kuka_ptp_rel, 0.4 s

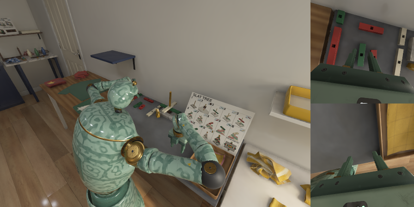R joints 140 65 -105 139 -107 108 -155, 393 -247 102, 0 0 -100, 21 -98 0, 59. L joints 102 91 -71 126 103 -94 77, 512 432 108, 48 10 -87, 22 -98 1, 34. Torso joints 139. Base. Camera -44 -625 789, 50 67 -55, 80 -60 -1

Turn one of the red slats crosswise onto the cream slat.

L: PTP_REL {A1 -3.23, A2 9.38, A3 -2.96, A4 -5.66, A5 -1.87, A6 12.85, A7 -18.10}
